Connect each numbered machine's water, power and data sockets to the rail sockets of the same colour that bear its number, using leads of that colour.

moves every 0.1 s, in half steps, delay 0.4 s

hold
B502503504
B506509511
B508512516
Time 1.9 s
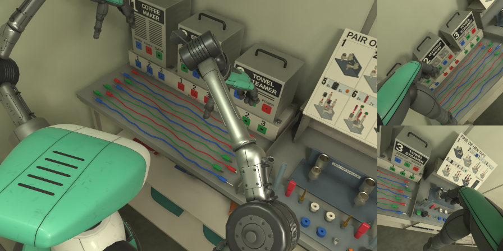C545 R525630396500600501582500557096t515488623i521606624m504606625r487607622l472604602e529617307 L449624470500600499418500443096t515512623i521394624m504394625r487393622l472396602e375632425

B506509512
hold
B501501501
B501501502
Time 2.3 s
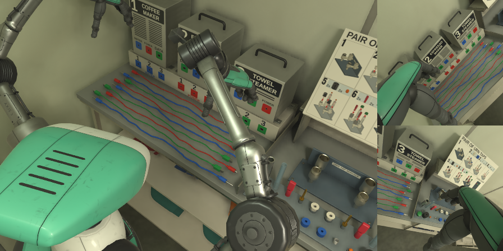C545 R524630399500600501581499559096t515488623i521606624m504606625r487607622l472604602e529617310 L446624471500600500419500441096t515512623i521394624m504394625r487393622l472396602e374632425

L501494489 B501502504
B502504505
B503505506
B504506507
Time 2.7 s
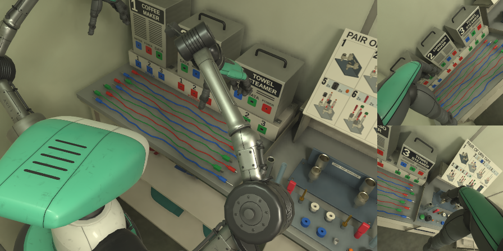C545 R523630404500600501580500560096t515488623i521606624m504606625r487607622l472604602e530617315 L443624475501600499420500440096t515512623i521394624m504394625r487393622l472396602e372632427

B504506508
B505507509
B505507509
B505508510
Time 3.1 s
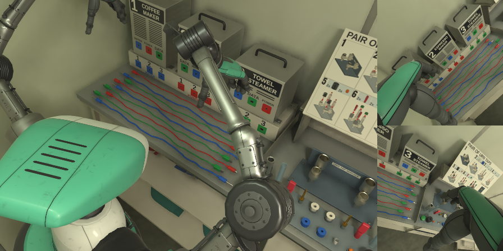C545 R521630407500600501579500561096t515488623i521606624m504606625r487607622l472604602e530617317 L441625477500600499421500438096t515512623i521394624m504394625r487393622l472396602e370632427

B505509511
B506509512
B506509512
B506509512
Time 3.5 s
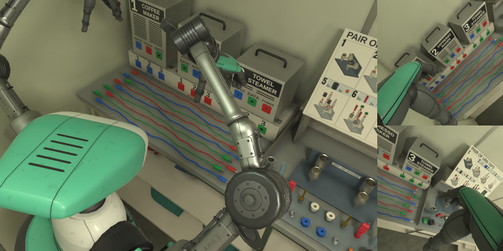C545 R519630412500600501578500563096t515488623i521606624m504606625r487607622l472604602e530617323 L438624479500600499423500437096t515512623i521394624m504394625r487393622l472396602e368632429

B506510512
B507510512
B507509512
B506509512
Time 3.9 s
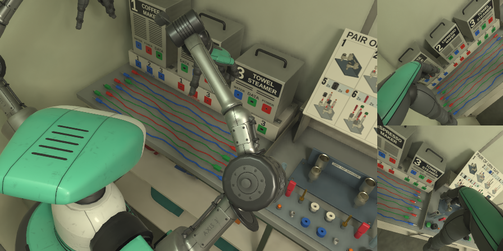C545 R516630419500600501575500566096t515488623i521606624m504606625r487607622l472604602e530617330 L432624484501600499425500434096t515512623i521394624m504394625r487393622l472396602e365632431

B506509512
B506509512
B505508511
B504508510
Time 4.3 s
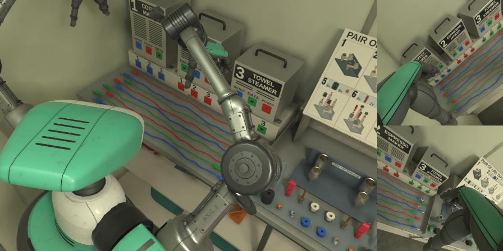C545 R513630426500600501573500568096t515488623i521606624m504606625r487607622l472604602e530617338 L426624489501600499427500431096t515512623i521394624m504394625r487393622l472396602e361632433

B505507509
B505507508
B504506508
B503505507
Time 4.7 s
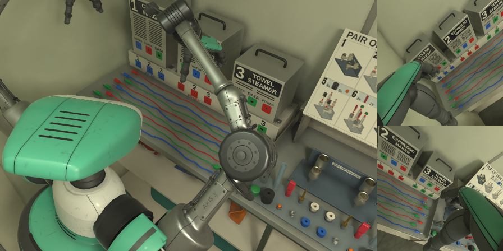C545 R509630433500600501571500571096t515488623i521606624m504606625r487607622l472604602e529617345 L421624492501600499430500429096t515512623i521394624m504394625r487393622l472396602e357632434

B503504506
B502503504
B501502503
B501501502
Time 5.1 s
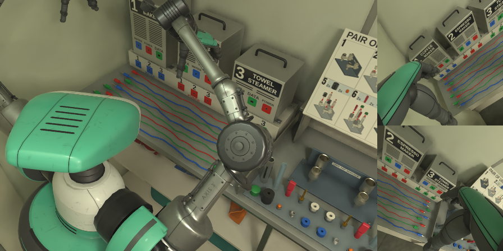C545 R507630438500600501569500572096t515488623i521606624m504606625r487607622l472604602e528617350 L417624495501600499431500427096t515512623i521394624m504394625r487393622l472396602e354632436

hold
B501501501
B501502501
B501502502
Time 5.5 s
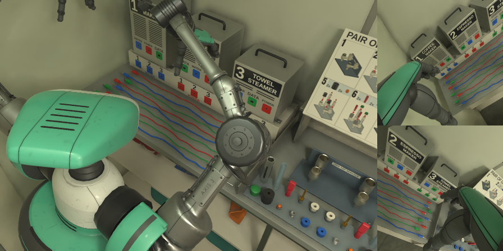C545 R505630440500600501568500573096t515488623i521606624m504606625r487607622l472604602e528617353 L415624496501600499432500427096t515512623i521394624m504394625r487393622l472396602e353632436

B502503503
B502503505
B503504506
B503504506
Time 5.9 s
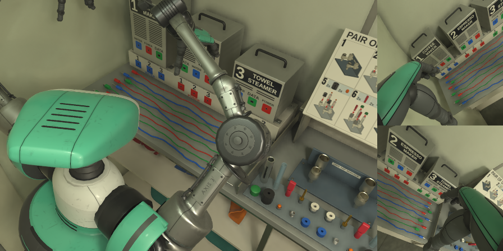C545 R505630440500600501568500573096t515488623i521606624m504606625r487607622l472604602e528617354 L415624496501600499432500426096t515512623i521394624m504394625r487393622l472396602e353632436

B503505505
B502504505
B502504505
B502503505
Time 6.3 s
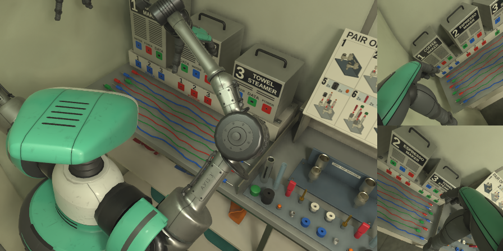C545 R504630443500600501567500574096t515488623i521606624m504606625r487607622l472604602e528617357 L412624497501600499433500425096t515512623i521394624m504394625r487393622l472396602e351632437

B502503504
hold
B501501501
hold
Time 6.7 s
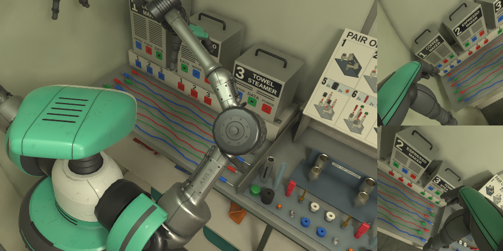C545 R502630446500600501566500575096t515488623i521606624m504606625r487607622l472604602e527617360 L409624499501600499434500424096t515512623i521394624m504394625r487393622l472396602e350632437

hold
hold
hold
hold
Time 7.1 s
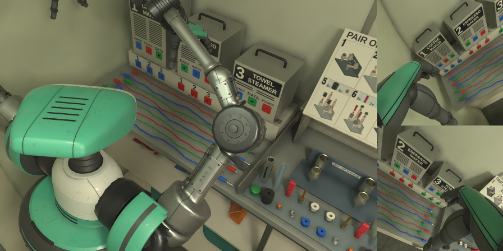C545 R501630447500600501565500576096t515488623i521606624m504606625r487607622l472604602e527617362 L409624500501600499435500424096t515512623i521394624m504394625r487393622l472396602e349632438

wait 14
Li498500500m500512501r500507501l500501500
Li496500500m500543488r500533498l502518507
Li495500500m501558464r502561474l505549500
Lm502542455r502554453l507562474
Li498500500m502518467r504529453l505542454
Lm501504486r502506474l503513462
Lm500502493r500501491l501500483
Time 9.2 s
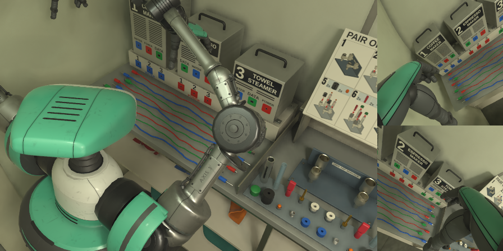C545 R501630447500600501565500576096t515488623i521606624m504606625r487607622l472604602e527617362 L409624500501600499435500424087t515512623i518395624m504426620r487417622l473408607e349632438

Lm500501495r500500495l501500494
L498502502r500499496l500500496
L494510508500498502500l500500498
L485530520498496504500l500500499
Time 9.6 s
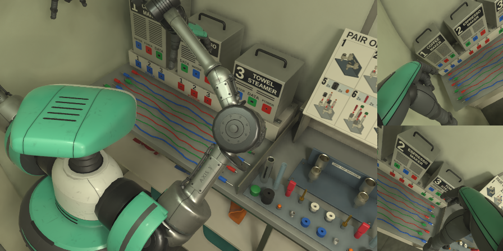C545 R501630447500600501565500576096t515488623i521606624m504606625r487607622l472604602e527617362 L409624500501600499435500424072t515512623i515395624m506456579r490460571l478461564e349632438

L475554535498492508500
L469580547496490510500
L468602555496490516500e487562530
L476622559497490520500e491574538
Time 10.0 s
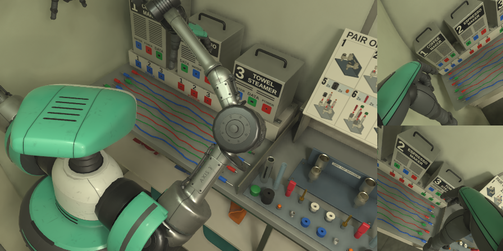C545 R501630447500600501565500576096t515488623i521606624m504606625r487607622l472604602e527617362 L408626501500600499436499423072t515512623i515394624m506457574r490459566l479461560e348632438

L490638558499494524500e497582542
L512646554503498528500e507590548
L539648547507506530500e522594555
L569642536511512532500e538598559
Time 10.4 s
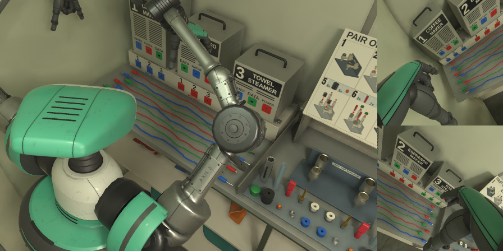C545 R501630447500600501565500576096t515488623i521606624m504606625r487607622l472604602e527617362 L401643510491600496441492420072t515512623i515394624m506457574r490459566l479461560e346641442

L597630525517520531500e552592560
L619616516523524529500e568590558
L636594508527528525500e580580554
L644582496529530523500e589574547
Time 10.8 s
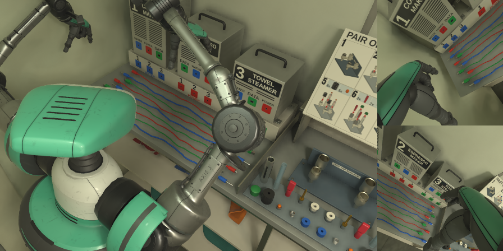C545 R501630447500600501565500576096t515488623i521606624m504606625r487607622l472604602e527617362 L405673521473596499443483420072t515512623i515394624m506457574r490459566l479461560e347659452

L648564481531532519500e591564537
L647548467532532515500e593558529
L643528458534532511500e591546521
L635514450534530507500
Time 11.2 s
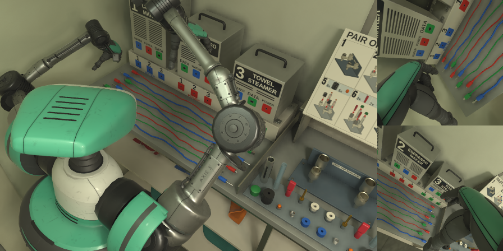C545 R501630447500600501565500576096t515488623i521606624m504606625r487607622l472604602e527617362 L430695524456588520433482428072t515512623i515394624m506457574r490459566l479461560e361678464

L618500446532528503500
L600494447528524501500
L577490454522518501500
L555492462516514500500
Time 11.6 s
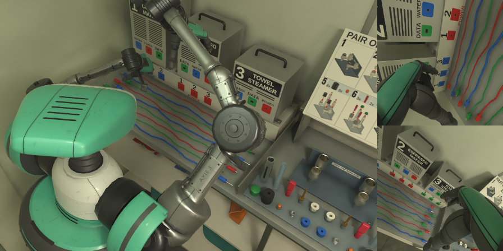C545 R501630447500600501565500576096t515488623i521606624m504606625r487607622l472604602e527617362 L459703519455575549420490441072t515512623i515394624m506457574r490459566l479461560e380690471

L531494477510510498500
L514498490
hold
hold
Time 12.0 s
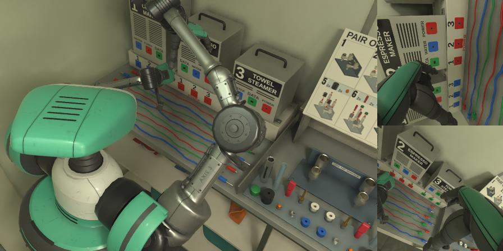C545 R501630447500600501565500576096t515488623i521606624m504606625r487607622l472604602e527617362 L479702509463563568412498453072t515512623i515394624m506457574r490459566l479461560e394695472

L498498502
hold
Ri499500500m500495500r500499500
Ri497500500m500471496r500482501l500495503
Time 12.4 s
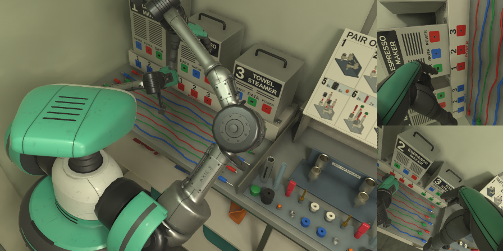C545 R501630447500600501565500576096t515488623i521606624m504606625r487607622l472604602e527617362 L482701507466562571410500456072t515512623i515394624m506457574r490459566l479461560e397695472

Ri495500500m501447477r501452490l503467506
Rm502448460r502438461l507440489
Ri497500500m502470456r502458450l507444460
Rr501484463l502472455
Rm500499489r501498481l501495473
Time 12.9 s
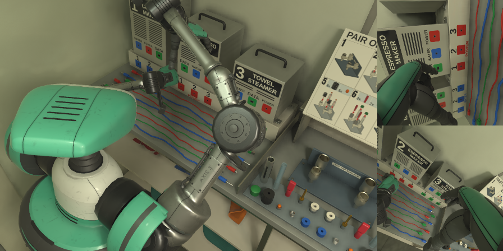C545 R501630447500600501565500576096t515488623i520606624m504596625r487601622l472603603e527617362 L482701507466562571410500456072t515512623i515394624m506457574r490459566l479461560e397695472

Rm500500497l500502490
Rr500500495l500500496
R498500500r500500498l500501497
R494502504502498504500l501500498
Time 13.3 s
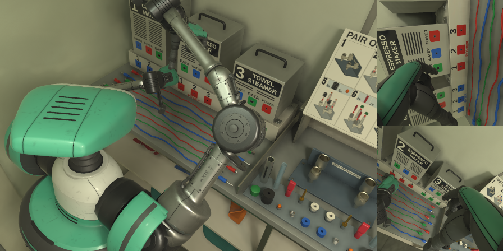C545 R501630447500600501565500576072t515488623i515605624m506544578r490541575l479537571e527617362 L482701507466562571410500456072t515512623i515394624m506457574r490459566l479461560e397695472

R486506510504496512500l501500499
R478510517509496518500
R471514523511496524500e510510502
R461514527513494530500e512510500
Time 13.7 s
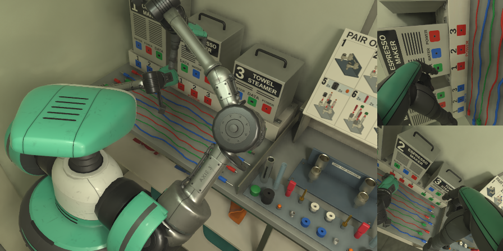C545 R501630447500600501565500576072t515488623i515605624m506544575r490540566l478539560e527617362 L482701507466562571410500456072t515512623i515394624m506457574r490459566l479461560e397695472

R453512529515492538500e516514502
R443510532515492546500e520520503
R437506530516494556500e522526505
R431496530518496563500e524528503
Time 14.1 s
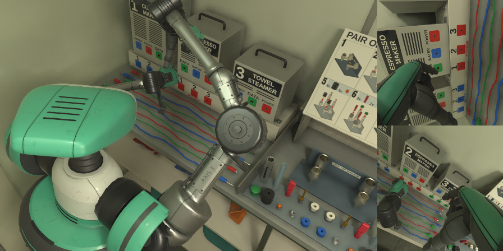C545 R496632451488599506563503578072t515488623i515605624m506544575r490540566l479539560e528619363 L482701507466562571410500456072t515512623i515394624m506457574r490459566l479461560e397695472

R429486528516498572500e528534503
R429474524514500578500e528534503
R433460520511502586500e530538503
R440446516509502594500e530540501
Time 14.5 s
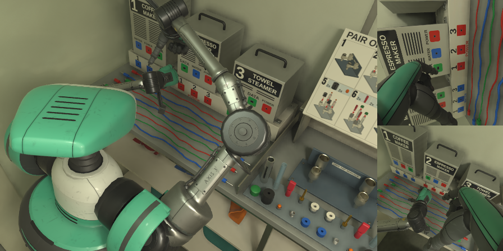C545 R484634457458590514556513581072t515488623i515605624m506544575r490540566l479539560e532622363 L482701507466562571410500456072t515512623i515394624m506457574r490459566l479461560e397695472

R456432513505504602500e532544497
R478422511501506608500e532548497
R504414510495508612500e530550499
R530412511492510616500e530552497
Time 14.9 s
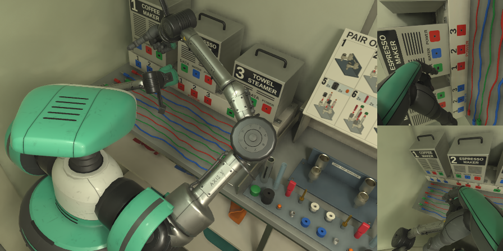C545 R468628463419554521544532584072t515488623i515605624m506544575r490540566l479539560e537629364 L482701507466562571410500456072t515512623i515394624m506457574r490459566l479461560e397695472

R558416512488510620500e528554497
R588426513488510622500e526554495
R617448516486510624500
R639470518484512625500
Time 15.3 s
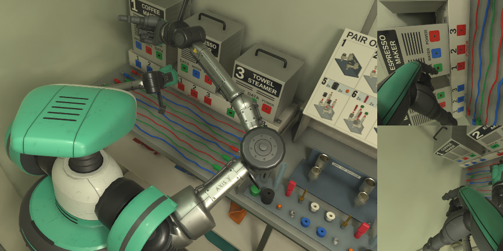C545 R462610465404486525514554583072t515488623i515605624m506544575r490540566l479539560e543637364 L482701507466562571410500456072t515512623i515394624m506457574r490459566l479461560e397695472

R653498517482512625500
R662526513484514623500e518556489
R664554509486518620500e516558490
R662582501488520616500e514552486
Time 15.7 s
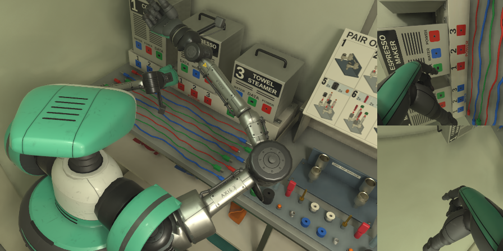C545 R480593469448422535471555578072t515488623i515605624m506544575r490540566l479539560e548648363 L482701507466562571410500456072t515512623i515394624m506457574r490459566l479461560e397695472

R652608493487522612500e512552486
R636626484487526606500e510546484
R611644477487530598500e506544490
R587650467487532590500e504540490
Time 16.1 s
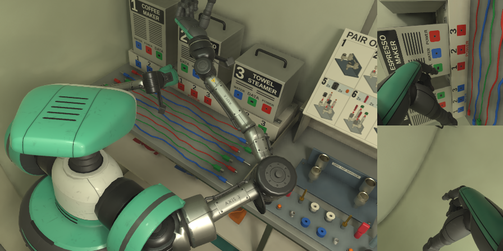C545 R516596472527416547442524578072t515488623i515605624m506544575r490540566l479539560e552659361 L482701507466562571410500456072t515512623i515394624m506457574r490459566l479461560e397695472

R567656460485532583500e502540492
R553652450484534577500e502538488
R540650443484536571500e502536488
R526640439484536563500e500534490
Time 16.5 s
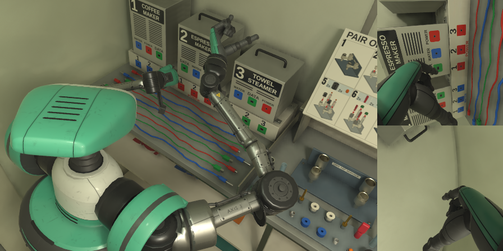C545 R546623469583463542451489587072t515488623i515605624m506544575r490540566l479539560e554669357 L482701507466562571410500456072t515512623i515394624m506457574r490459566l479461560e397695472

R516628437482534555500e498534492
R506608440483532547500e498526492
R500592442483530539500e498522494
R494574446485526530500e498518494
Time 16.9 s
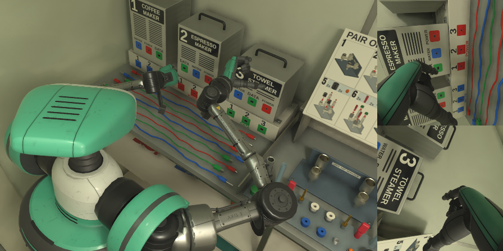C545 R558657459596517522481480596072t515488623i515605624m506544575r490540566l479539560e555677354 L482701507466562571410500456072t515512623i515394624m506457574r490459566l479461560e397695472

R493560454487522524500e498516496
R493544464491518518500
R495532474492514512500
R498518484494508508500
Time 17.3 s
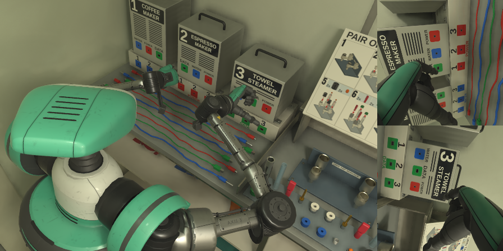C545 R560682446587550498509489599072t515488623i515605624m506544575r490540566l479539560e555683352 L482701507466562571410500456072t515512623i515394624m506457574r490459566l479461560e397695472

R498508492
hold
hold
hold
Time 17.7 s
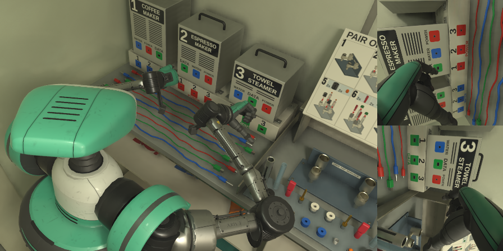C545 R559692437578560483522498597072t515488623i515605624m506544575r490540566l479539560e554686351 L482701507466562571410500456072t515512623i515394624m506457574r490459566l479461560e397695472

hold
L500500500
R500502500 L500502500
Re498490494 Le496488496
Re494480490 Le494478492
Re492474488 Le492472488
R498500498e492478488 L498502498e492476488
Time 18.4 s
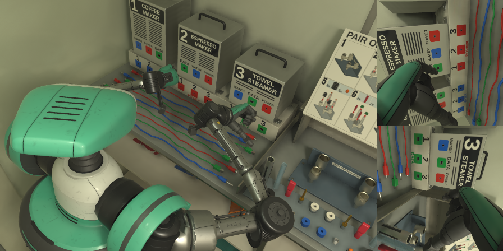C545 R558694436576562481524500597072t515488623i515605624m506544575r490540566l479539560e554686351 L482701507466562571410500456072t515512623i515394624m506457574r490459566l479461560e397695472

Re494482490 L500500498e494480492
Le498488496
hold
hold
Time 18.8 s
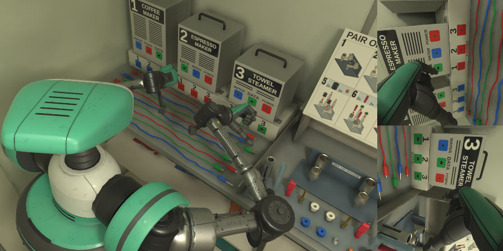C545 R558693436577562481524500597072t515488623i515605624m506544575r490540566l479539560e553683349 L482701507465562571410500456072t515512623i515394624m506457574r490459566l479461560e396692471

hold
hold
hold
E493501
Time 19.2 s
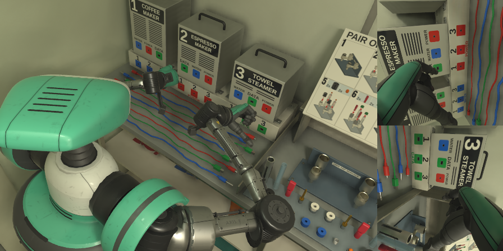C545 R558694436576562481524500597072t515488623i515605624m506544575r490540566l479539560e553680348 L482701507465562571410500456072t515512623i515394624m506457574r490459566l479461560e395689470

E471506
E440513
E415518
E408519
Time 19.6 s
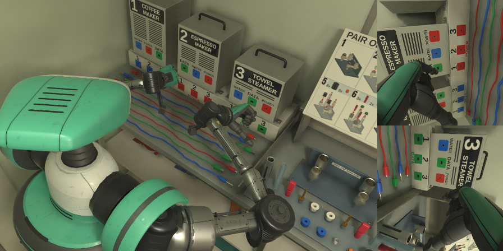C545 R558694436577562481524500597072t515488623i515605624m506544575r490540566l479539560e553680348 L482701507466562571410500456072t515512623i515394624m506457574r490459566l479461560e395689470

E424516
hold
hold
hold
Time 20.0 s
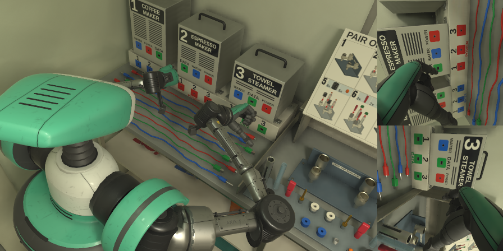C545 R558694436577562481524500597072t515488623i515605624m506544575r490540566l479539560e553680348 L482701507466562571410500456072t515512623i515394624m506457574r490459566l479461560e395689470

hold
hold
hold
hold
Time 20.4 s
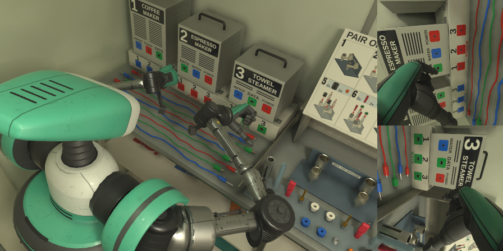C545 R558694436577562481524500597072t515488623i515605624m506544575r490540566l479539560e553680348 L482701507466562571410500456072t515512623i515394624m506457574r490459566l479461560e395689470

Le503512494
Le511538483
Le521560471
L499502498501500502500e525570462
Le531570455
Le535568450
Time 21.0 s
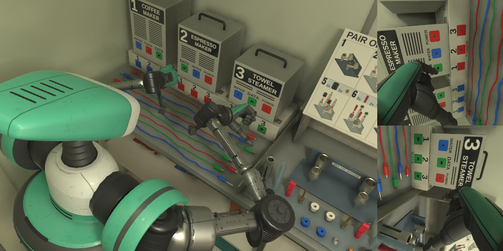C545 R558694436577562481524500597072t515488623i515605624m506544575r490540566l479539560e553680348 L482701507466562571410500456072t515512623i515394624m506457574r490459566l479461560e395690469

Le539566446
Le544560441
Le548556437
L500500500e546546438
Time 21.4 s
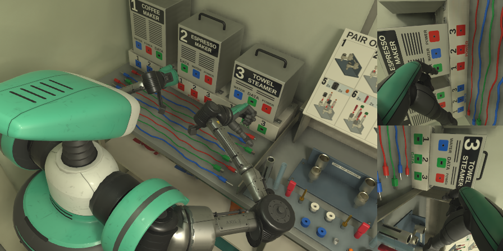C545 R558693436577562481524500597072t515488623i515605624m506544575r490540566l479539560e553680348 L482701507466562571410500456072t515512623i515394624m506457574r490459566l479461560e400703462

L499502498e531528459
hold
hold
L500498500500500500500
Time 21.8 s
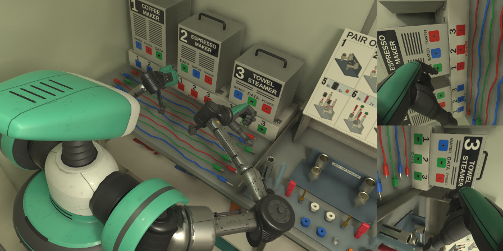C545 R558694436577562481524500597072t515488623i515605624m506544575r490540566l479539560e553680348 L482701507466562571410500456072t515512623i515394624m506457574r490459566l479461560e408716450

hold
B502500501
L500500500 B509501506
B517501512
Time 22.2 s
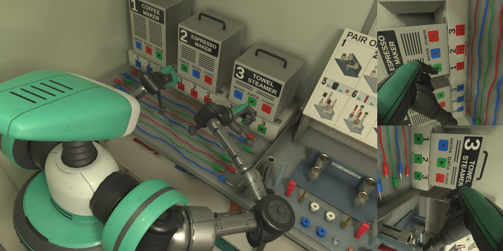C545 R558694436577562481524500597072t515488623i515605624m506544575r490540566l479539560e553680348 L482701507465561571410500456072t515512623i515394624m506457574r490459566l479461560e412720445

B521502515
B518501513
B510501507
hold
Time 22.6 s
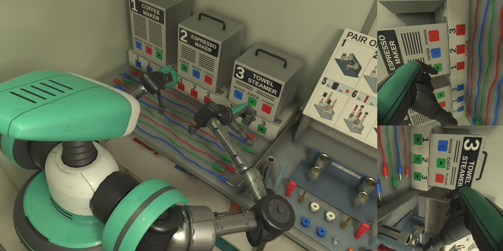C545 R558693437577562482523500597072t515488623i515605624m506544575r490540566l479539560e553680350 L482701508465561571410500455072t515512623i515394624m506457574r490459566l479461560e412719446

hold
R494494492502500499500
hold
hold
